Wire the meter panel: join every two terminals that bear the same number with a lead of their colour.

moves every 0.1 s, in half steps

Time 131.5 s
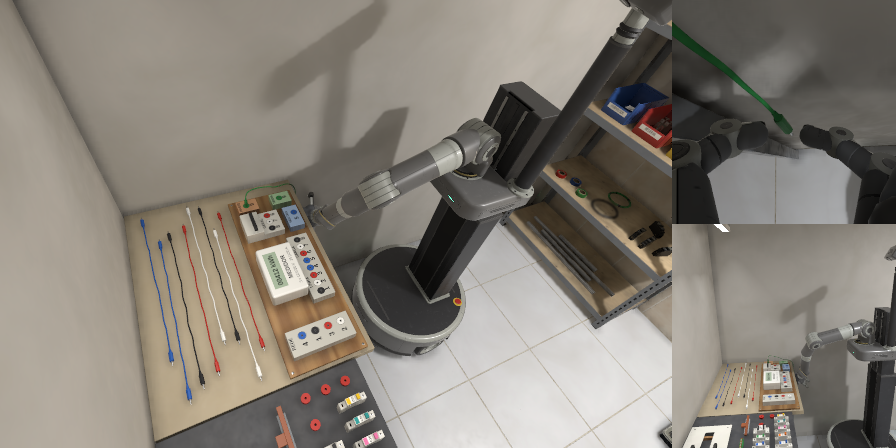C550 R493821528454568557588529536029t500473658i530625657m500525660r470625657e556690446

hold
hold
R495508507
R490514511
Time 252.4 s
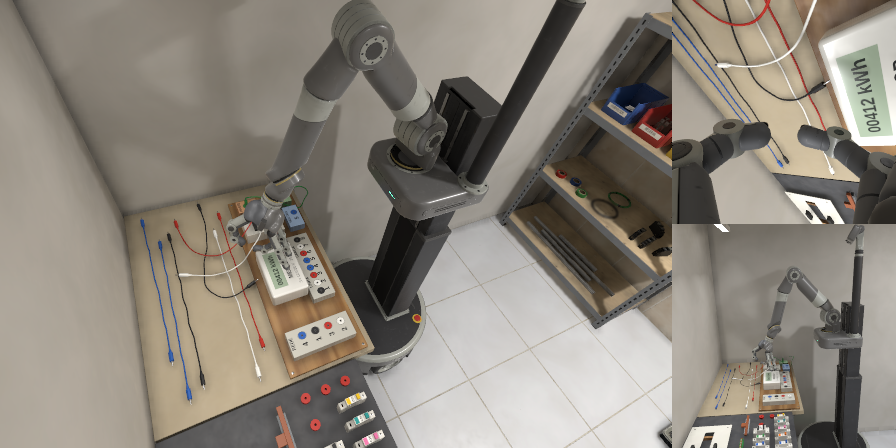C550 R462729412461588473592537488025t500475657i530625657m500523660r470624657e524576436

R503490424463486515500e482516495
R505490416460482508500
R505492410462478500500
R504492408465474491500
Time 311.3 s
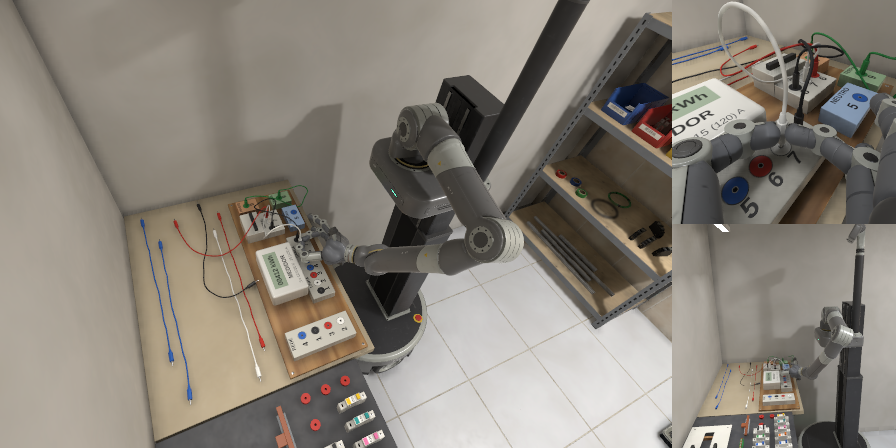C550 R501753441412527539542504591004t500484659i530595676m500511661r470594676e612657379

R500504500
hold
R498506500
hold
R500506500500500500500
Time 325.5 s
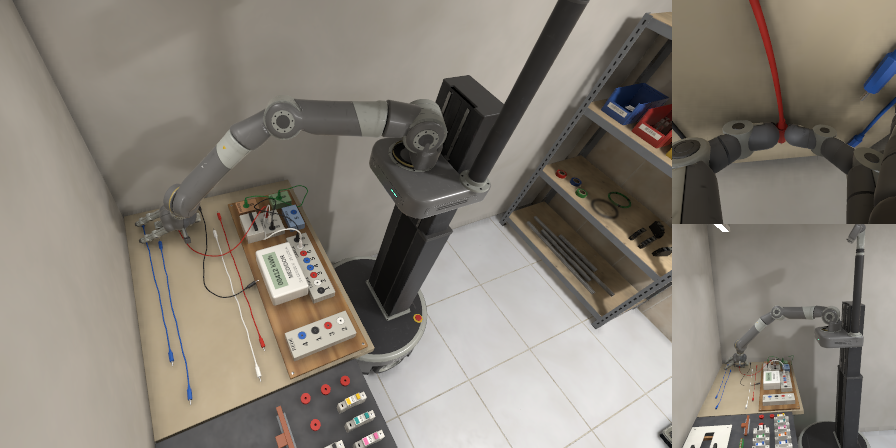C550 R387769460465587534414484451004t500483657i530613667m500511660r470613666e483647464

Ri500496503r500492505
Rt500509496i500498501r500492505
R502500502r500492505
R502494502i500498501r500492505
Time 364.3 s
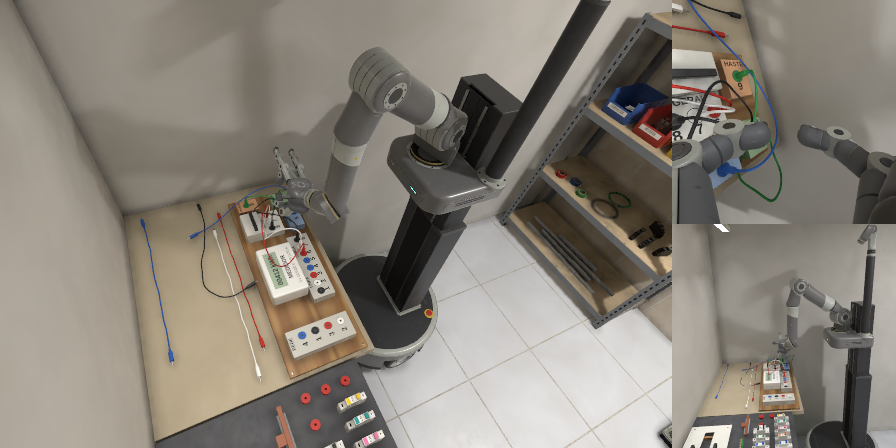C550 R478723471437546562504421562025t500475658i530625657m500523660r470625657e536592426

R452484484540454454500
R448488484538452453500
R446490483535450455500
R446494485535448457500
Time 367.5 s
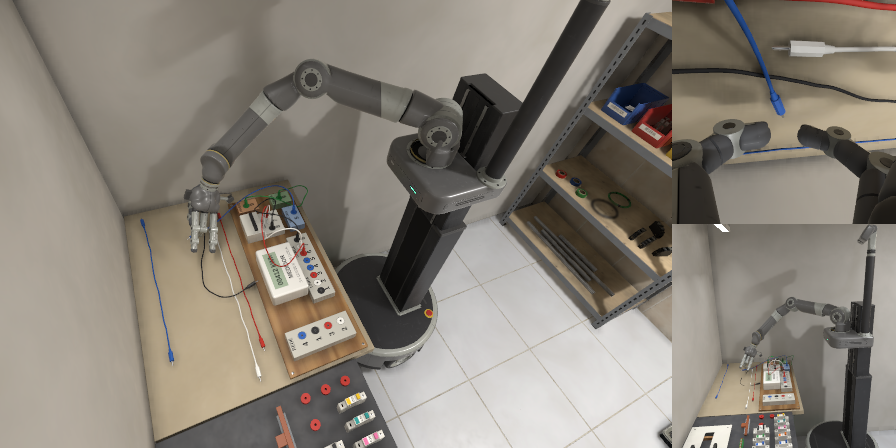C550 R407761451466587465548484414025t500475658i530625657m500523660r470625657e501635496

R500528502
R500534502
R498530502
R500524500
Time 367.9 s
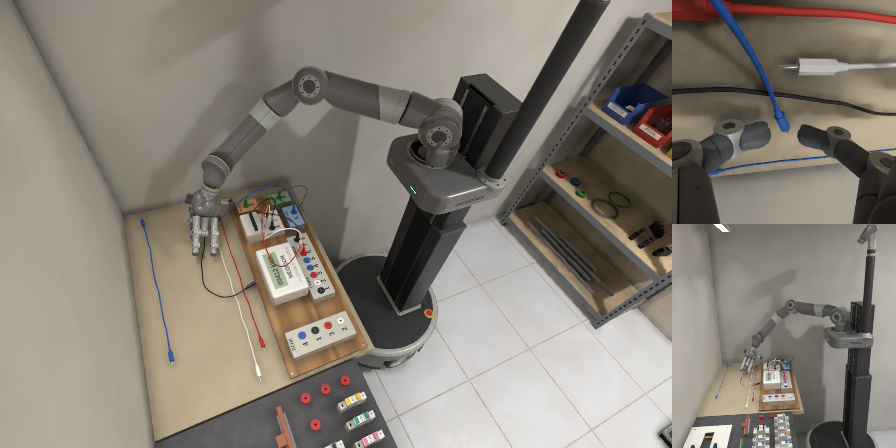C550 R406767451466587465548484414025t500475658i530625657m500523660r470625657e501641496

R502518498
hold
R502504500
R500504500
Rt500499501
Rt500505501m500496500
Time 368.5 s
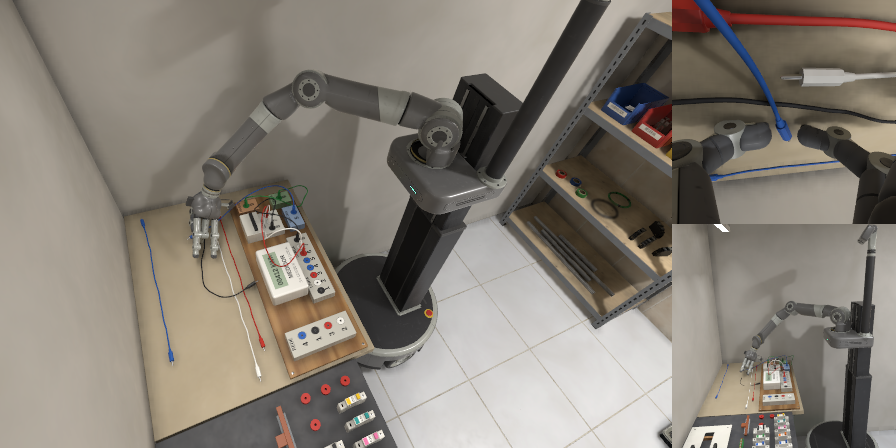C550 R406769451466587465548485414024t500476657i530625657m500523660r470625657e501643496

Rm500495500
Rm500495500
Rt500503501m500495500
Rm500495500
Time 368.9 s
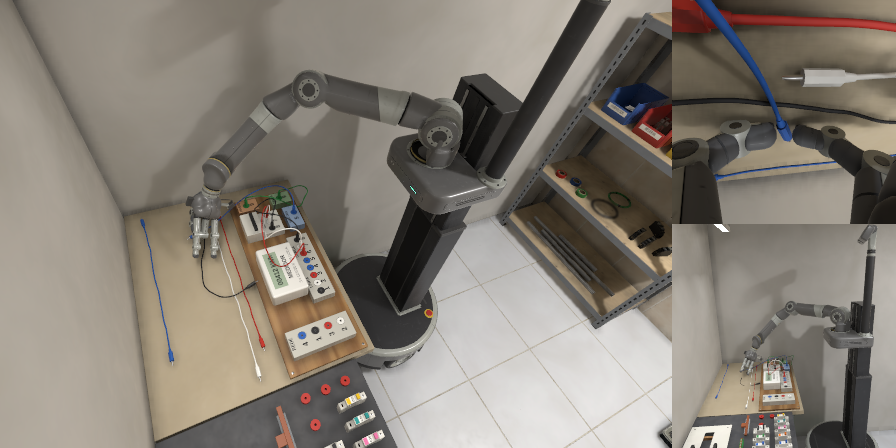C550 R406769451466587465548485414013t500481657i530625657m500518660r470625657e501643496

Rt500502500m500495500
Rt500503500m500495500
Rt500503500m500495500
Rt500499501m500499500
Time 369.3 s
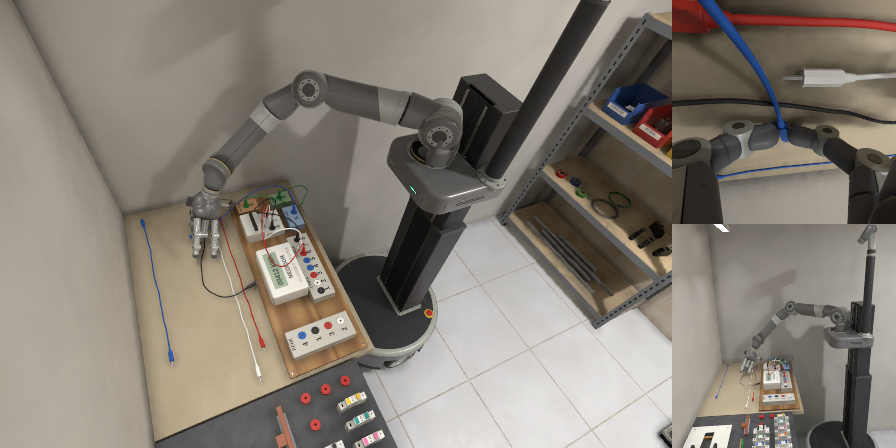C550 R406769451466587465548484414006t500483658i530625657m500513661r470625657e501643496

Rt500501499i500498502m500495497r500498502
Ri500496503r500494505
Rt500503499i500495504m500495497r500493506
Rt500503499i500495504m500495498r500494505
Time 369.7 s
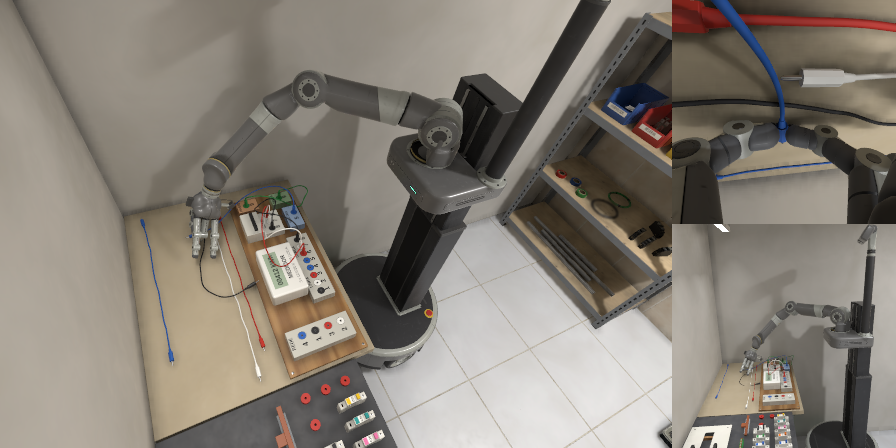C550 R406769451466587465548484414005t500483657i530622660m500512660r470621660e501643496

Ri500492506m500494497r500494505
Rt500504498i500492506m500493497r500494504
Ri500492506m500492496
Rt500505498i500493505r500496503
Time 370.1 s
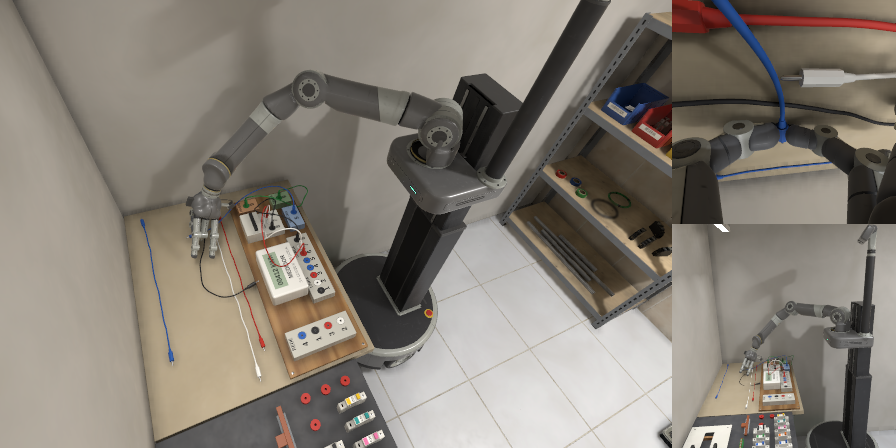C550 R406769451466587465548484414005t500483657i530612667m500512660r470612667e501643496

Rt500506497i500494504m500491495r500493504
hold
R500498500t500507497i500496502m500489495r500495503
R500492500t500507496i500495503m500488494r500494503
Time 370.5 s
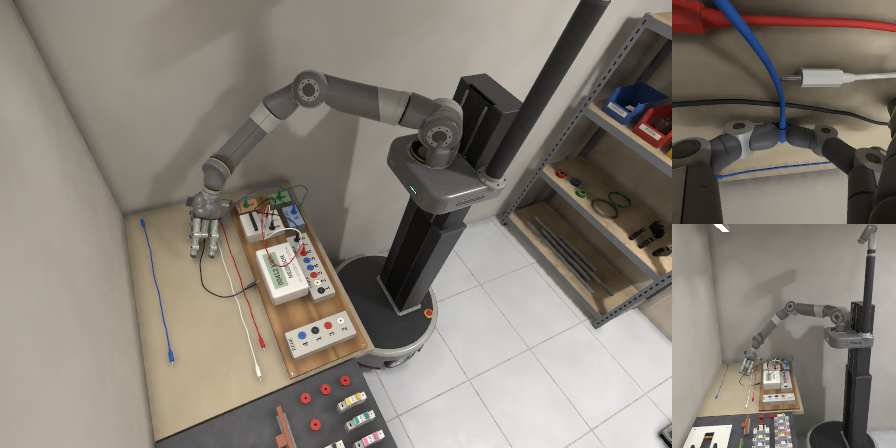C550 R407769451466587465548484414005t500484658i530608670m500512660r470606671e501643496

R500486500t500508496i500494503m500487493r500493504
R500482500i500493504m500488493r500493504
R502480500t500505498i500493504m500492496r500494503
R502480500t500504498i500493503m500493497
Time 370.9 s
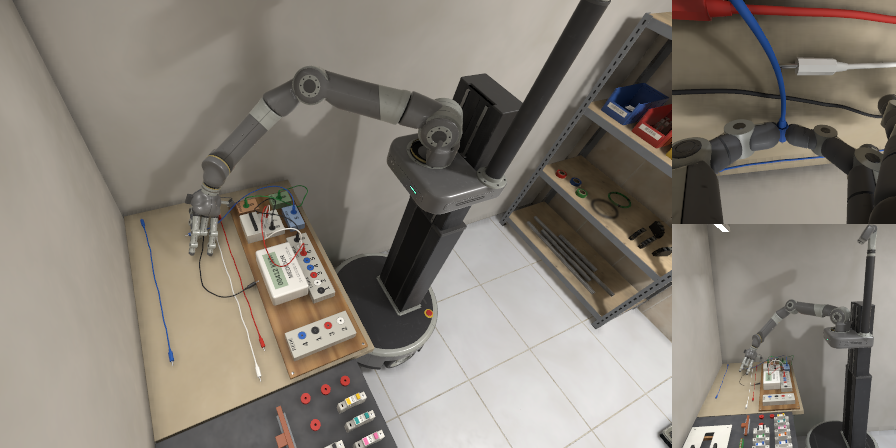C550 R407766451466587465548484414004t500484658i530600674m500511660r470598675e501639496

R500486500i500496502r500497501
Ri500497501m500493496
R500500500
hold
R500496500t500505497i500501500m500492495r500501500
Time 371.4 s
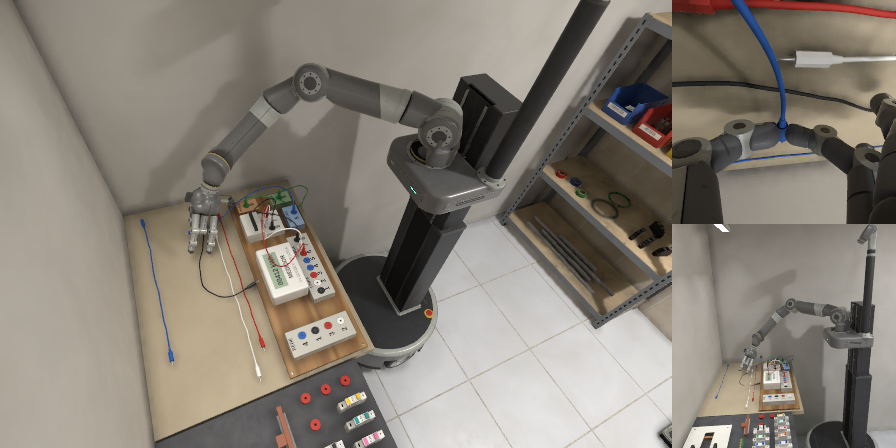C550 R407764451466587465548484414004t500484658i530595676m500511661r470595676e501638496

R498478498t500508496i500502499m500488493r500502499
R497456495t500508495i500501500m500487492r500501500
R497434491497504506500t500509495i500499500m500486492r500499500
R498420490495508509500
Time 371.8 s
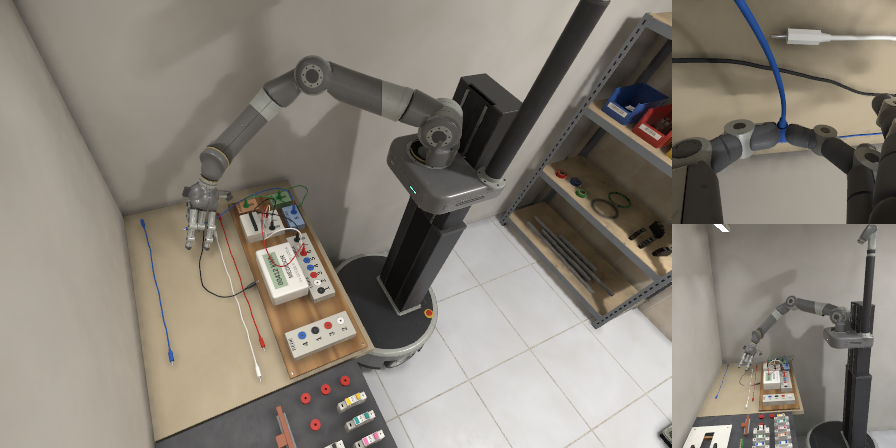C550 R406755450464586465547484413004t500484658i530596676m500511661r470596676e502630497

R498408488494510513500
R499402484491512517500
R499398482489514519500
R501398482487514518500t500510495m500485491
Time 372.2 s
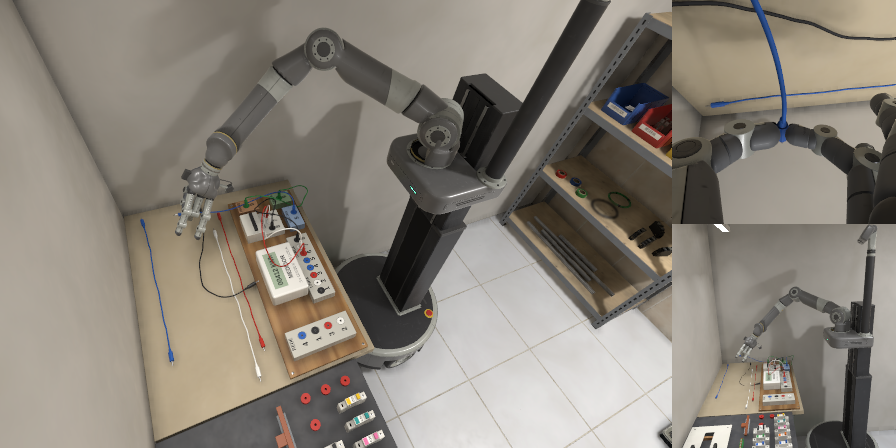C550 R405733447450579464540484410004t500484658i530595676m500511661r470595676e508614500

R501400478487514516500t500509495m500486492
R500402476490512515500t500510494m500483490
R499412478494508511500t500512493m500480488
R501426480495504507500t500514491m500478485
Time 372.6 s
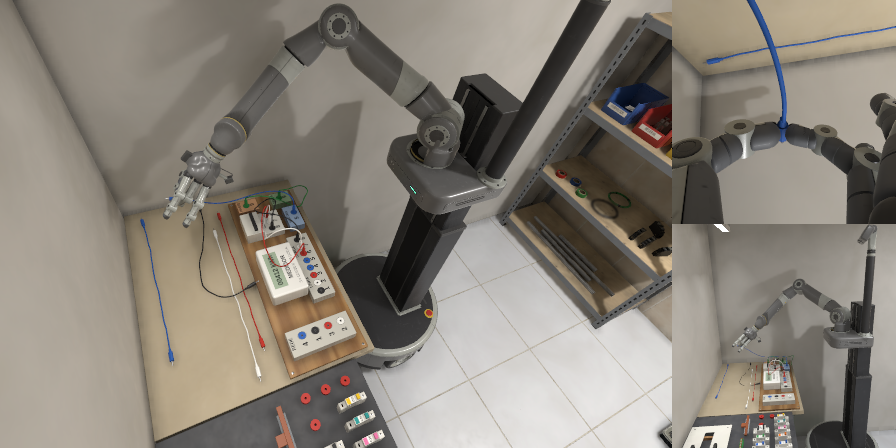C550 R405711442438570463534482408004t500484658i530595676m500511661r470595676e516600501

R501444484t500513492i500499501m500479486r500499501
R500460490t500510494i500497502m500484490r500497502
R499478492t500509494i500498501m500486491r500498501
Ri500499500r500499500
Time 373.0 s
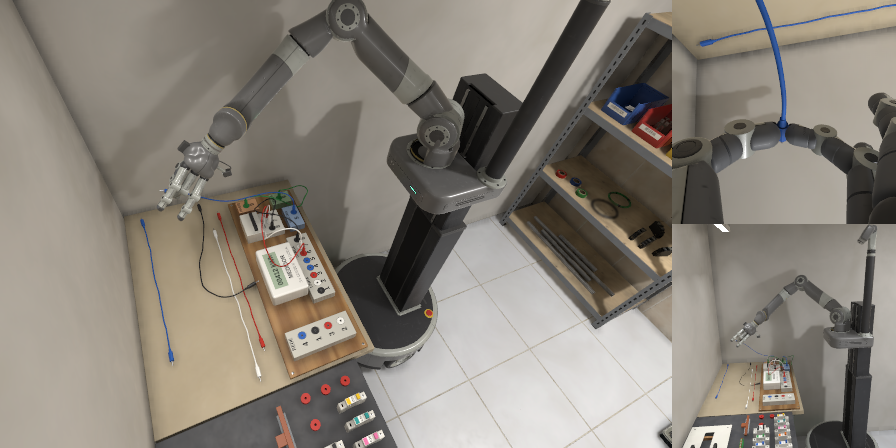C550 R405702439437568463533481408004t500484658i530593677m500511661r470593677e519594499

Ri500501499r500501499
hold
hold
hold
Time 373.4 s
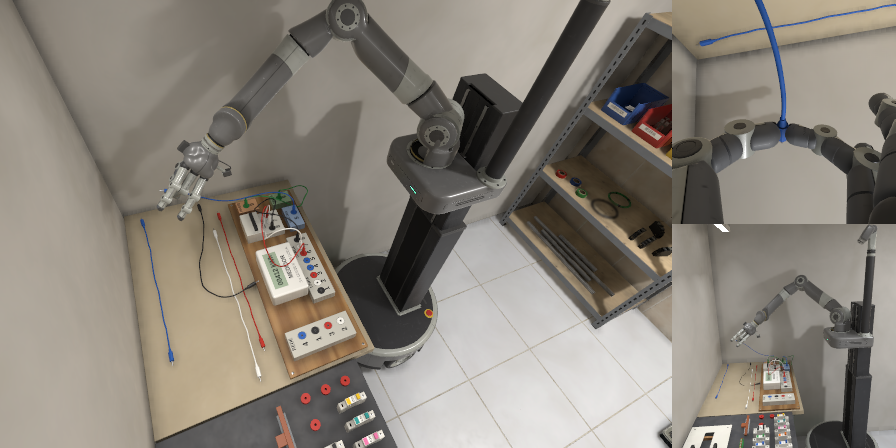C550 R405702439437568463534481408004t500484658i530594676m500511661r470594676e519594499

R519498495502496500500
R540496490504492499500
R555496484513478496500
R564502482519464493500
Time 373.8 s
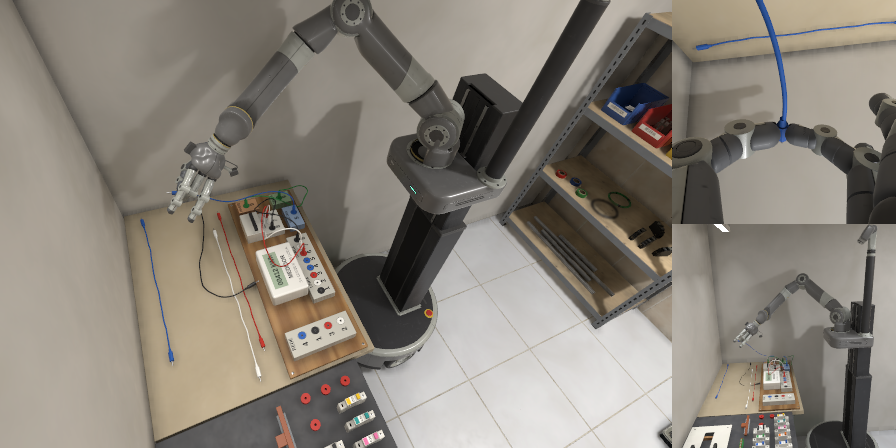C550 R413701437441571461541485410004t500484658i530594676m500511661r470594676e522590500

R570508481524454490500t500510493m500483489r500501500e514482502
R576510478526450488500t500512492i500501500m500481487
R583510473526448486500t500514491m500478485
R585514473528448486500t500515490m500476483
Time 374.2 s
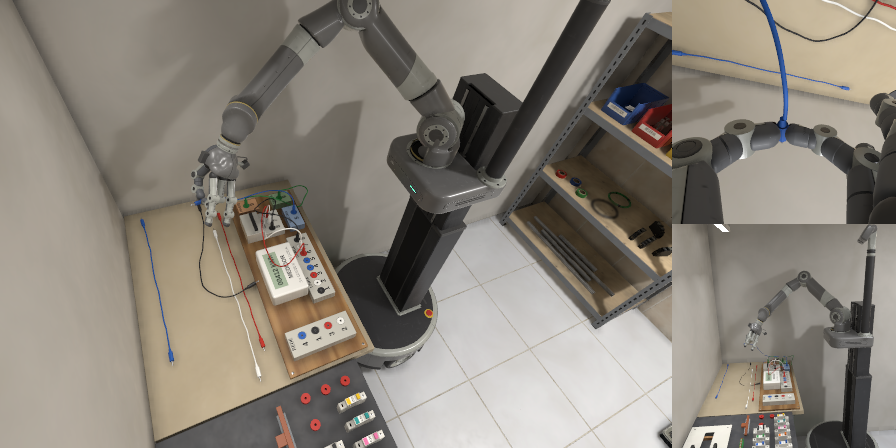C550 R428703433459581458567495426004t500484658i530595676m500511661r470595676e525586499

R583514475528450486500t500517489m500473481
R581514476529450484500t500518488m500472480
R581516474531450485500
R581516474534450487500
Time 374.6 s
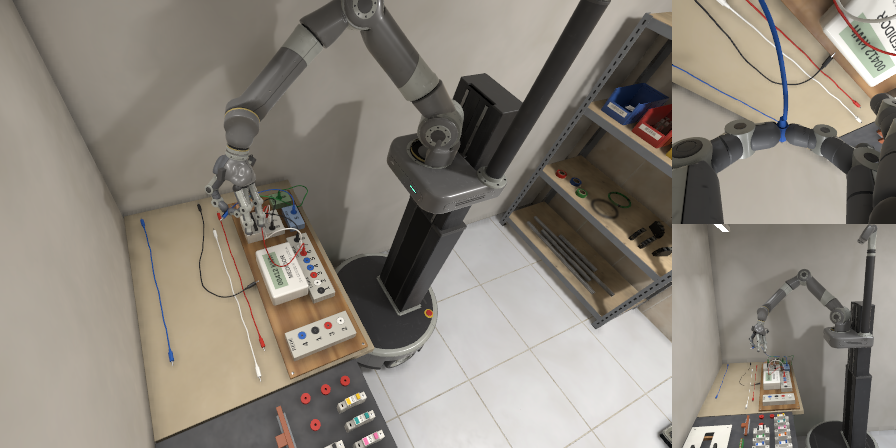C550 R449707427486594468592500461004t500484659i530595676m500511661r470595676e526583491

R583518475536450489500
R583518475536452489500
R583520475538452492500
R581522474539450494500
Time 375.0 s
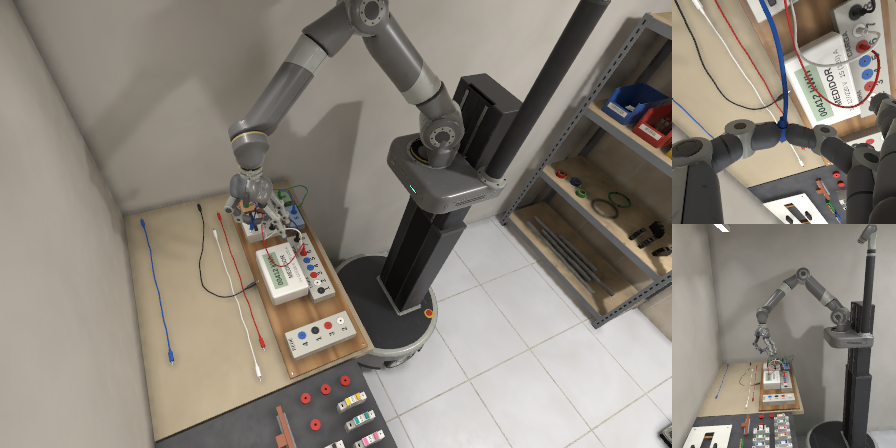C550 R465711422499599488600500493004t500484659i530595676m500511661r470595676e527580477

R581524474543450497500
R582524478544452501500
R580526478543450507500
R580528480545450511500
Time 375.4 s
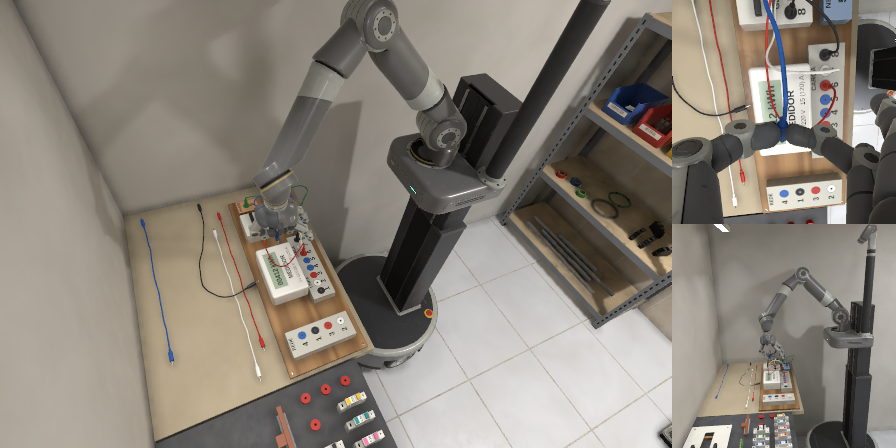C550 R483716418498598519595496530004t500484659i530595676m500511661r470595676e531580457

R577530484544450515500
R573532485542450519500e536516398
R568534490536452526500e542522401
R563536496532452529500
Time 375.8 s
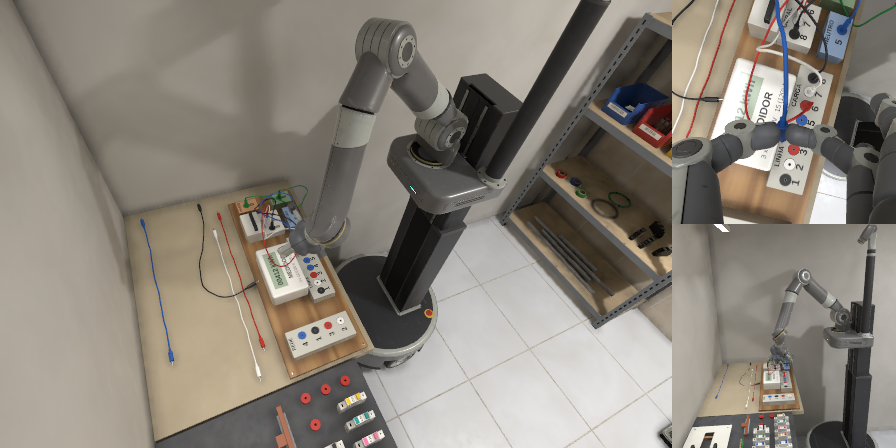C550 R501724415470584545575492565004t500484659i530595676m500511661r470595676e539582435

R557538501529452533500
R550540504522452538500
R543544511516452541500
R529546519510456542500
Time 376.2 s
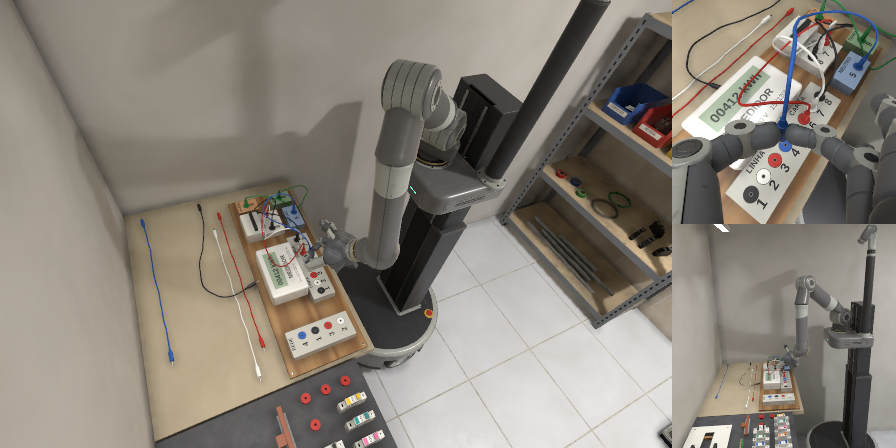C550 R511732416434563540549496587004t500484659i530595676m500511661r470595676e552593412

R519548523504458539500e559604396
R504552527500468528500e539606419
R486556536498484514500e508590451
R476550539e485566477
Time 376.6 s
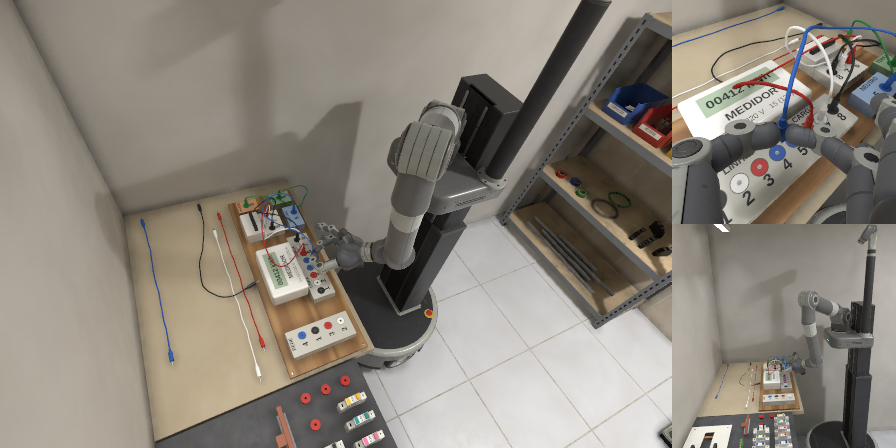C550 R511743422415547523528503596004t500484659i530595676m500511661r470595676e559613395

R473536530e477544494
R481520517
R493508507t500516488i500499500m500474481r500499500
Rt500513491i500496501m500479486r500496501
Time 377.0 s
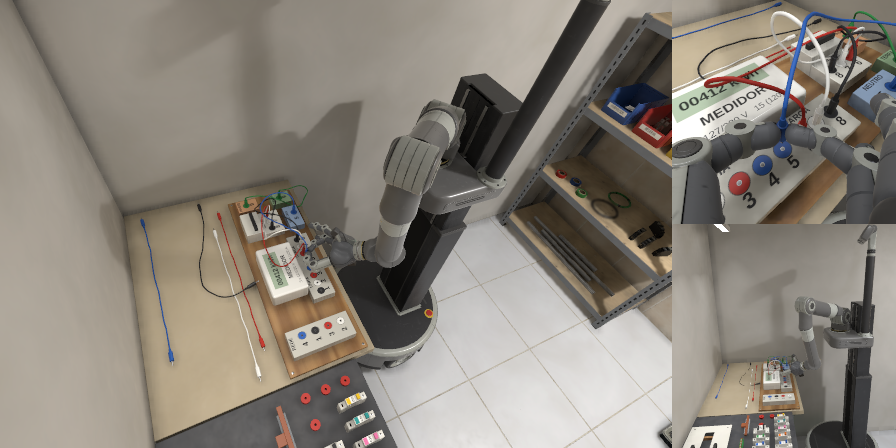C550 R507749427415547523528503596004t500484659i530595676m500511661r470595676e556620394

Rt500510494i500495502m500484490r500495502
Rt500509494i500498501m500486491r500498501
Ri500501500r500501500
R502502500502500502500i500502499r500503499
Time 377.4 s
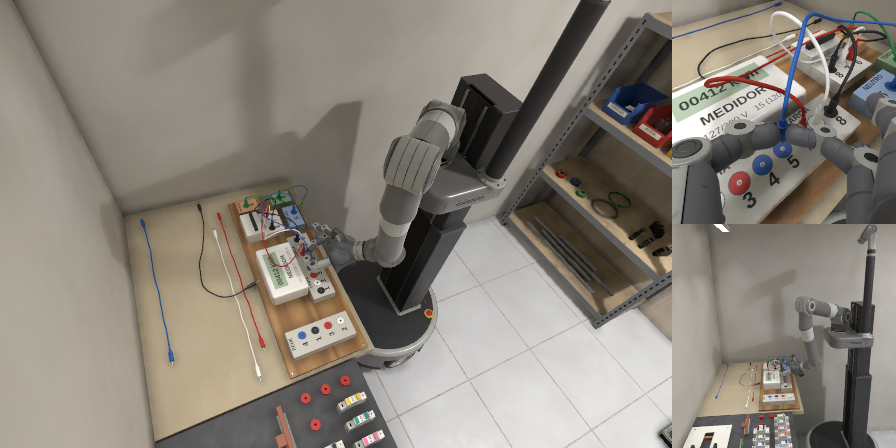C550 R507749427415547523528503596004t500484658i530591678m500511661r470591678e556619394

R506508499504498503500
R508510499504498503500
R504508501i500502499
R500506500502500500500
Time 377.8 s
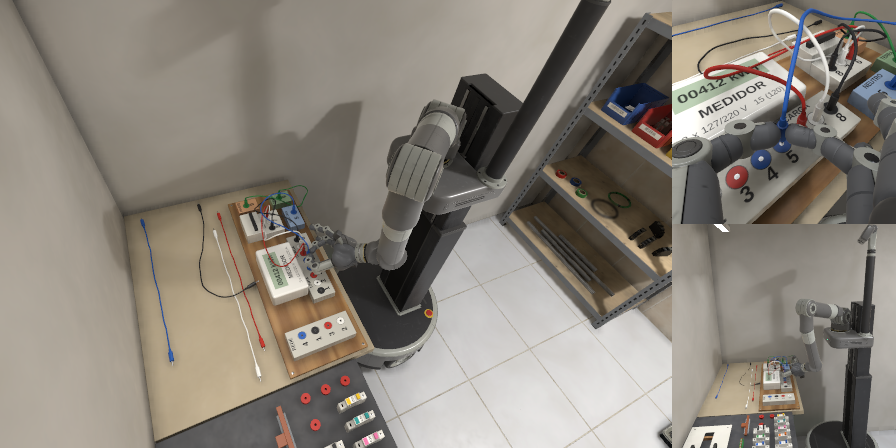C550 R508751426414545523527502596004t500484658i530593677m500511661r470593677e558623392

R498506500
R500506500
R500506502
R498504502
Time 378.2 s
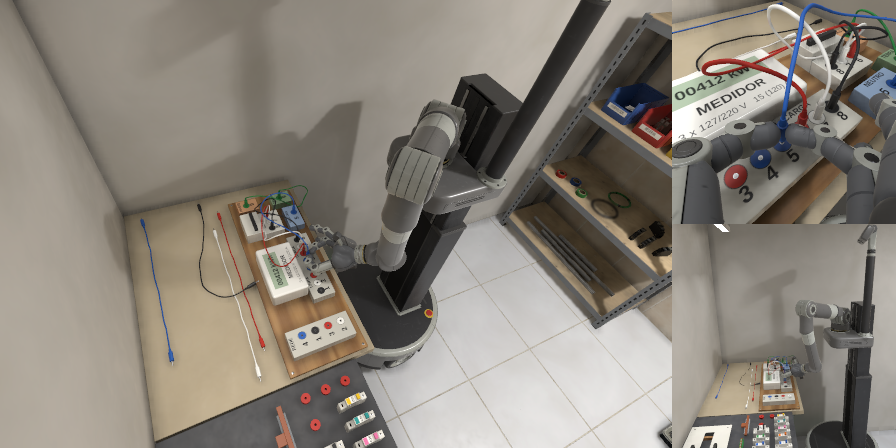C550 R508752426414545523527501596004t500484658i530594676m500511661r470593677e558624391

R498502502
R498502500
R500504500
hold
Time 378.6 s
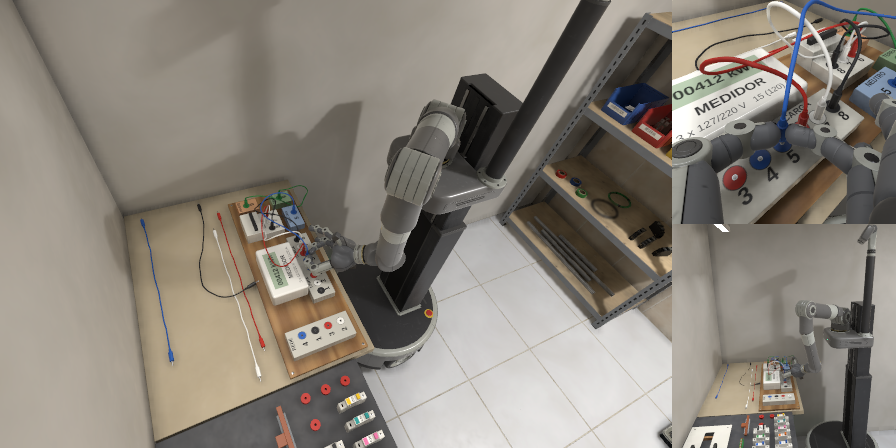C550 R508752426414545523527501596004t500484658i530594676m500511661r470593677e557625391

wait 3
R500502500
hold
R500502500m500484490r500501499
R500504500t500511493m500482488
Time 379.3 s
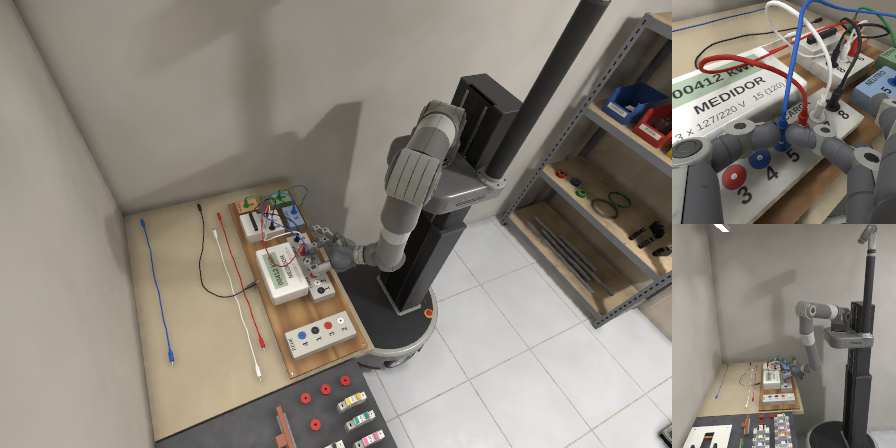C550 R508753426414545523527501596004t500484658i530594676m500511661r470593677e557625391

Rt500513492m500479486
R500504500t500514491m500477484
Rt500516489m500474481
R500506500t500518488m500472479
hold
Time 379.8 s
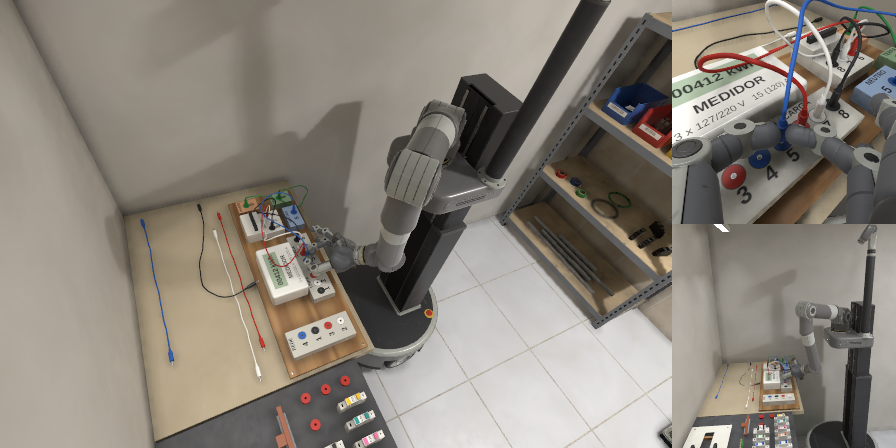C550 R508753427414545523527501596004t500484658i530594676m500511661r470594676e557626391

R500506500
R500506500
R500506500
hold
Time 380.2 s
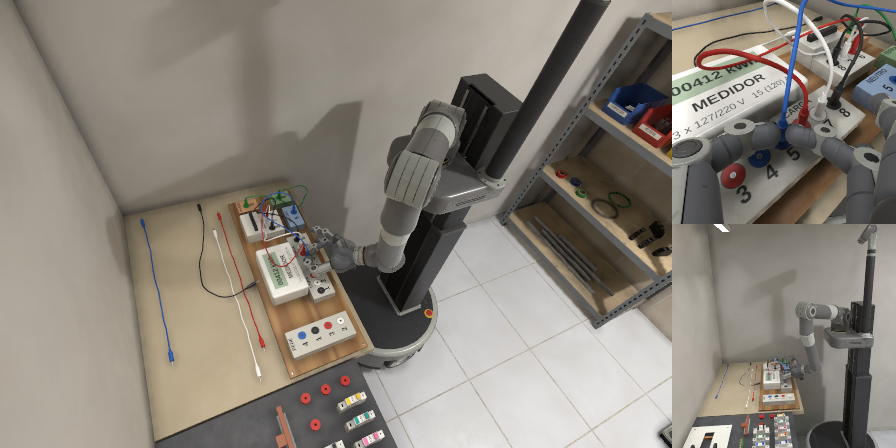C550 R508754427414545523527501596004t500484658i530594676m500511661r470594676e557627391

hold
R500502500t500514491m500478485
R500498500t500505497m500492496
R496492501t500499500m500501500
R493486503502500502500t500498500m500502500
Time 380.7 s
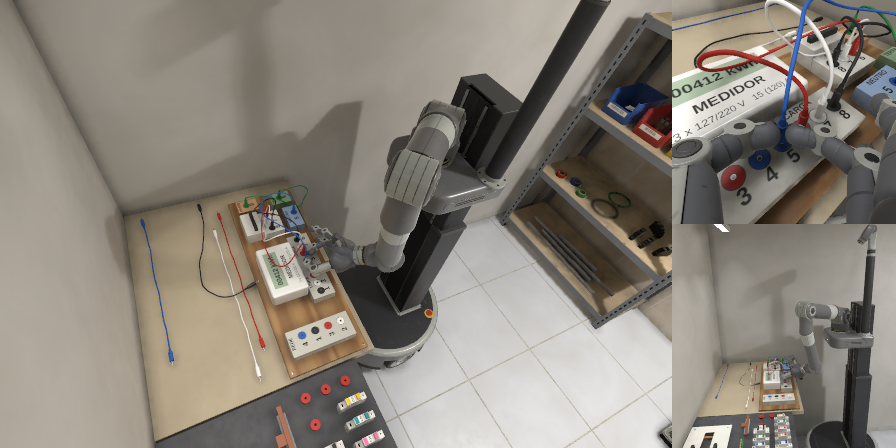C550 R507753427414545523527501596004t500484658i530594676m500512661r470594676e557626391

R491484503503498505500t500496500m500504500
R491486503t500495500m500505500
R495492503502500502500t500495500i500514493m500507500r500514493
Rt500497499i500520489m500505499r500517491
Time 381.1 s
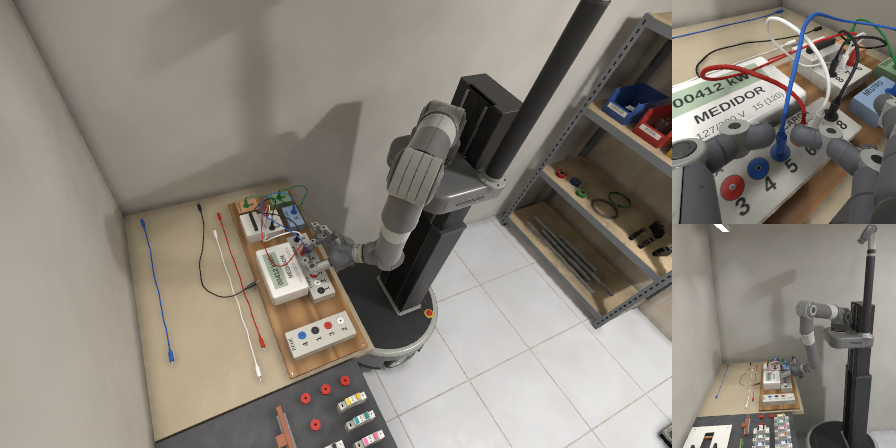C550 R506751427413542524526500597016t500479658i530602673m500518661r470602673e558625391

R500500500r500520488
Ri500515490r500514490
Rt500506500i500513490m500495499r500514490
hold
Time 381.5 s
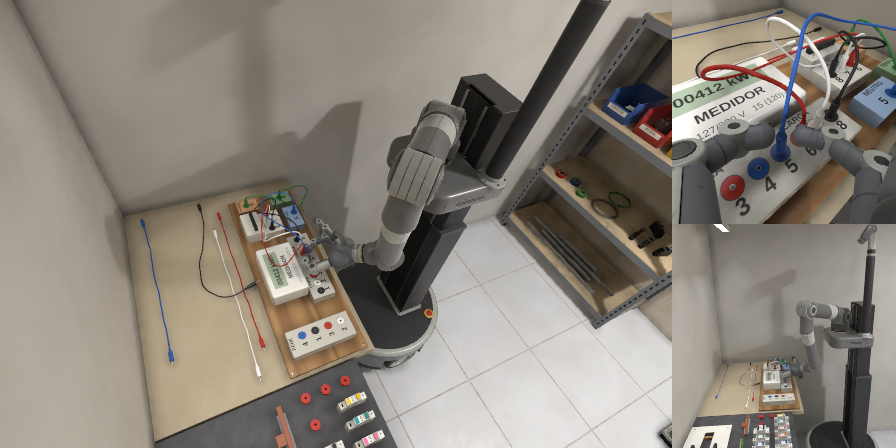C550 R506751427413542524526500597013t500481658i530621660m500517660r470623659e559625391

Rm500495500
Rt500504500i500502498m500495500
Rt500503500m500495500
Rt500503500m500495500
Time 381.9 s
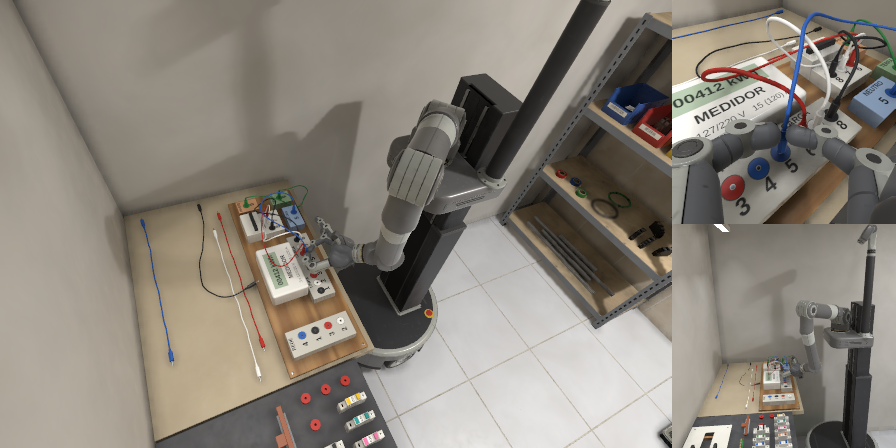C550 R506751427413542524526500597004t500485658i530624657m500512660r470624658e559625391

Rt500499500m500495500
Rt500502498i500499501m500497498
Rt500506496i500495505m500492495r500498502
Rt500507496i500493506m500492495r500493506
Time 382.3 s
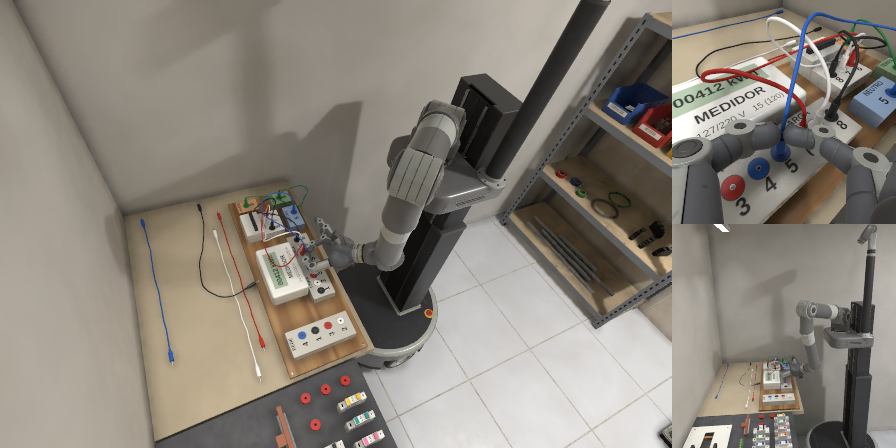C550 R506751427412542524526500597002t500485658i530622659m500510660r470622659e559625391

Ri500493506r500490508
Ri500492506r500490508
Ri500492506r500492506
Rt500507496i500492506m500491495r500494504
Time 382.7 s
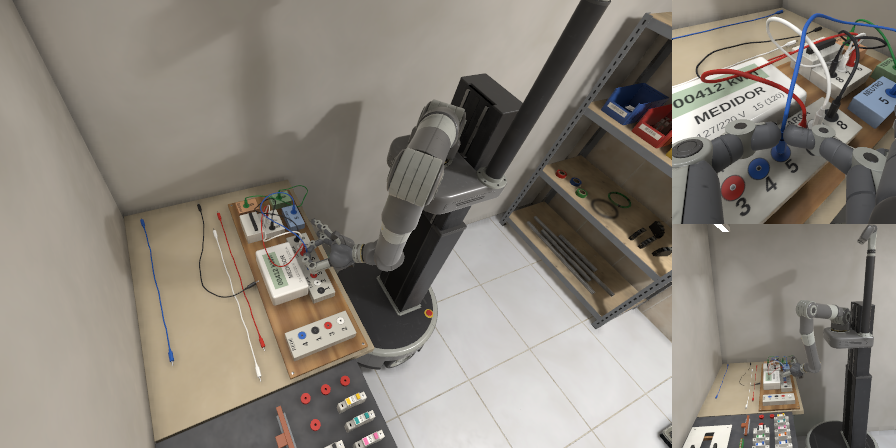C550 R506751427412542524526500597002t500485658i530612667m500510660r470611668e559625391

Rt500508496i500492505m500490494
R500506500t500509495i500493504m500489493
R500514500i500495503m500488493r500496502
R502518500i500494503r500495503e492518499
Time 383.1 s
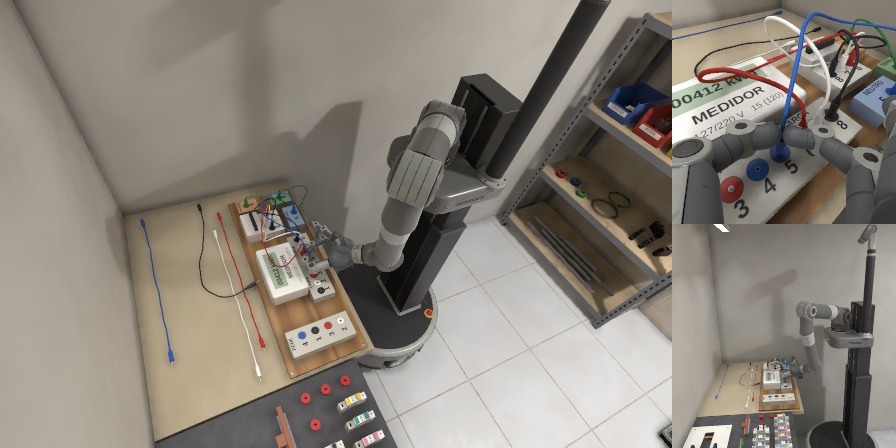C550 R506751427412541524526500596001t500485658i530604672m500509659r470606671e558626390

R502522498r500495503
R503526496i500496502r500495503
R502526498i500496502
R502526498
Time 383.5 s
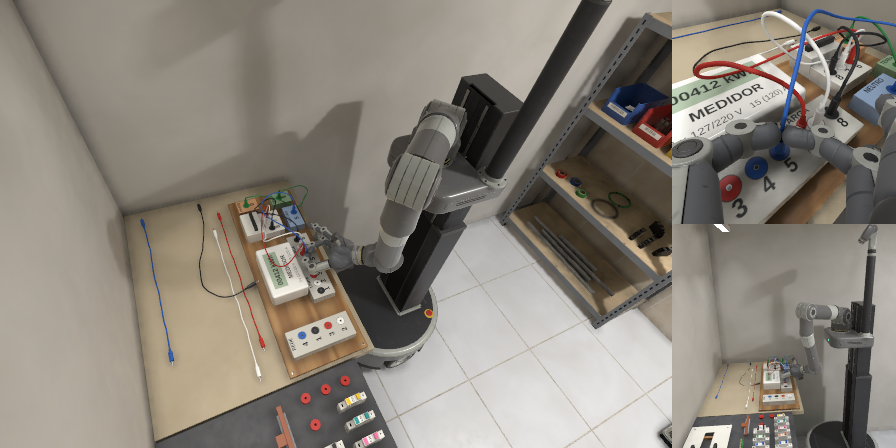C550 R506753428412541524527500596000t500485658i530599675m500509658r470601674e558628390

hold
Ri500498501m500489496
hold
R501522496m500490496
R501510496t500505497i500506496m500495498r500506496
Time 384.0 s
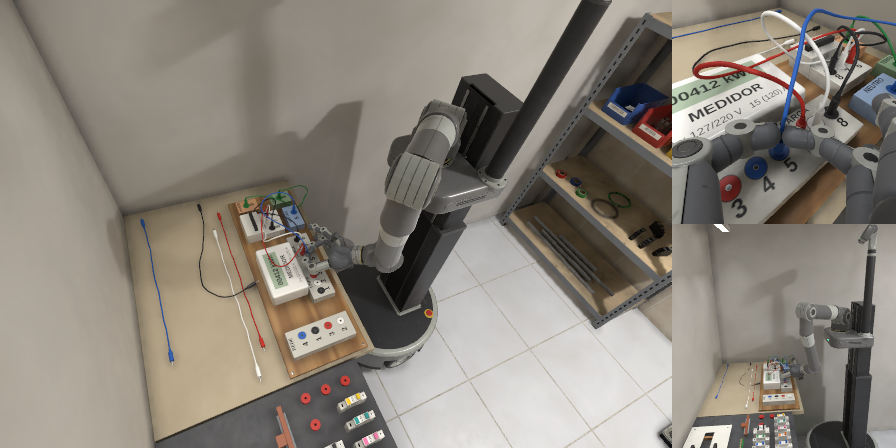C550 R506753428412541524527500596000t500485658i530596676m500508657r470601674e557628390

R499500496t500496499i500516490m500506501r500513492
R498498498t500491501i500517490m500513502r500521485
R502496498t500489502i500516489m500514503r500518487
R514490488t500493500i500513490m500510502r500510492
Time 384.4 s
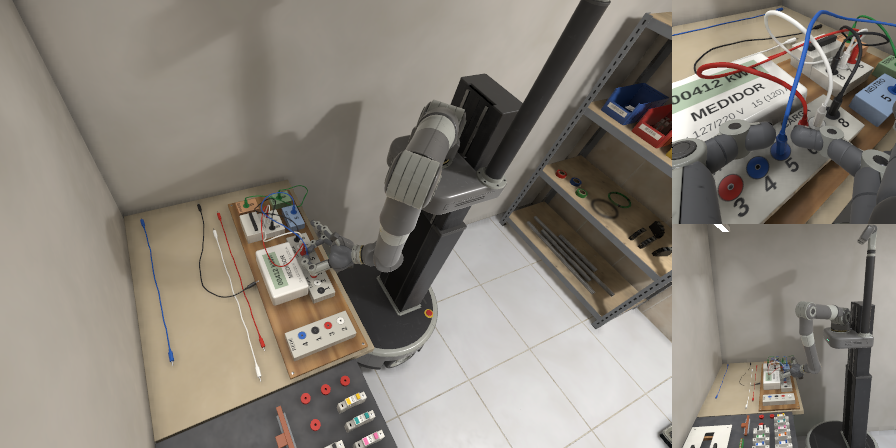C550 R506752427413542524526500597018t500478658i530614665m500519659r470620661e558626391

R529484472i500511492m500504501r500505496
R543474458i500506495m500501500e527468498
R547462449498502500500i500503498e528456504
R534452440490510498500r500502498e516436517
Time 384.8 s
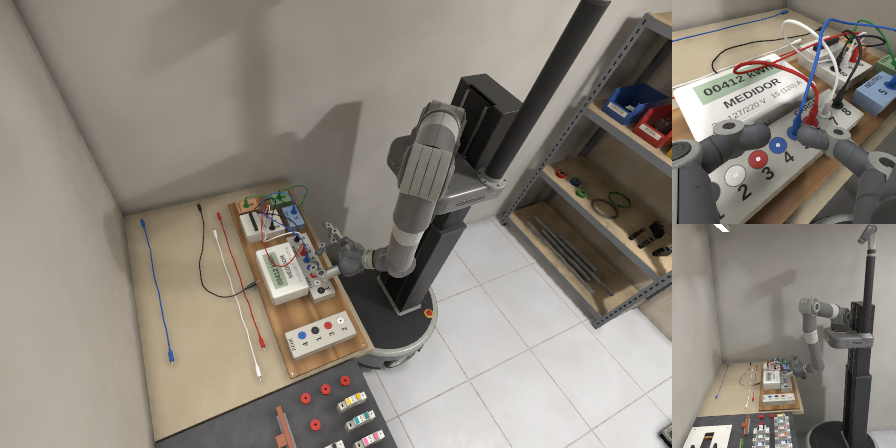C550 R514746418413543524526500596025t500475657i530624657m500523660r470623658e564619391

R516446440482520497500e495426532
R490454448468536495500
R466466458457550493500
R450474470450556494500
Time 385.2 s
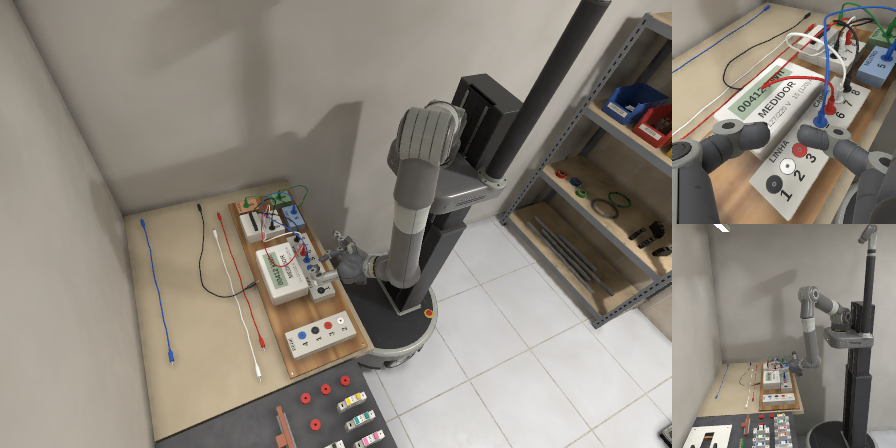C550 R514736407422552535551520584025t500475657i530625657m500523660r470623659e557603401

R445478475450558494500
R441484479452556497500
R436488480452556497500
R436492482452554498500e437484569
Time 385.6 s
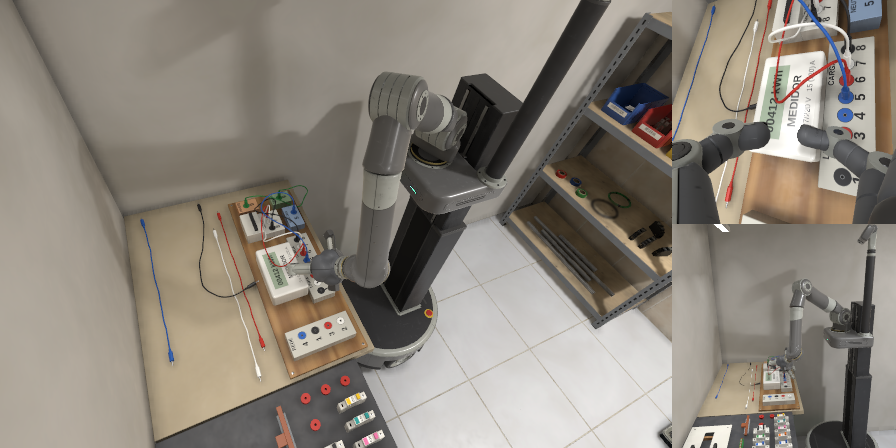C550 R503733402439567542578541548025t500475657i530625657m500523660r470623659e543596415

R434496484454552499500
R431500487456554499500
R431502487456554499500
R433504488455552501500
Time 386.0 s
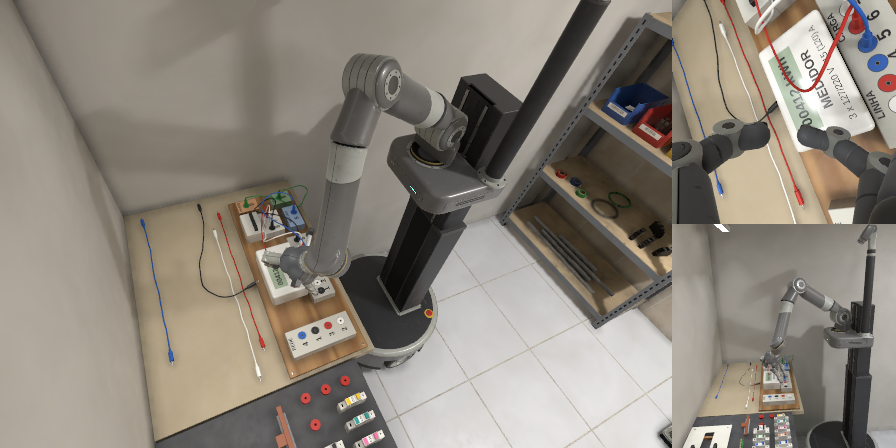C550 R487733398458583537587548489025t500475657i530625657m500523660r470623659e531595429

R433508489455550501500
R431512491455550501500
R431516489455550503500
R433520489457550503500e459522554
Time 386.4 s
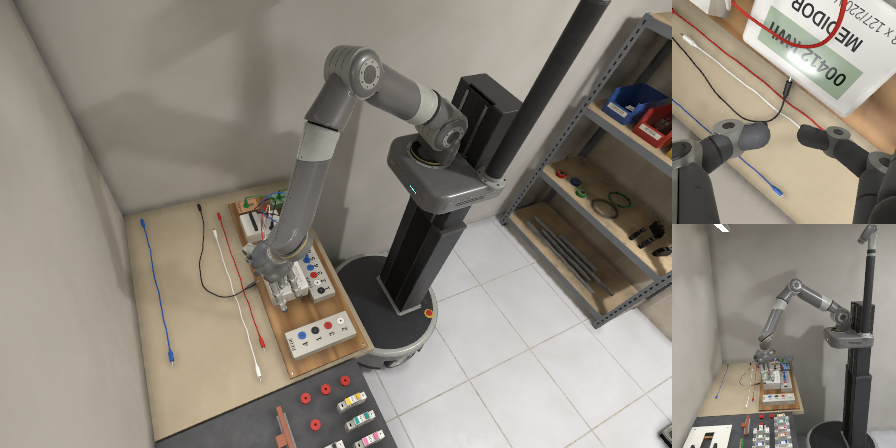C550 R474735396468592523575540446025t500475657i530625657m500523660r470623659e522598440

R434524492457548503500
R436532494457548503500
R438538492457546503500
R442548493457544503500
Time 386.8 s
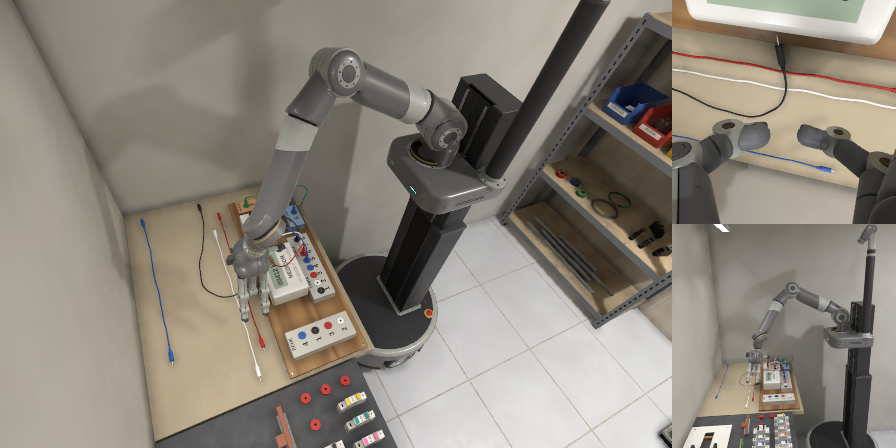C550 R457742393471596502541514410025t500475657i530625657m500523660r470623659e514605450

R448556494461540504500
R460564496473528504500
R475566494486512502500
R488558496
